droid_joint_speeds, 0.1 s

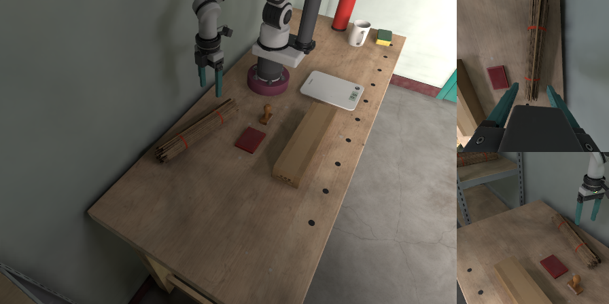R joints 10 14 117 -15 58 -12, 329 -59 173, 0 0 -100, -24 -97 0, 60. Camera 921 354 745, -54 -32 -78, -51 86 1

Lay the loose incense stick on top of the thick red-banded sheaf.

done
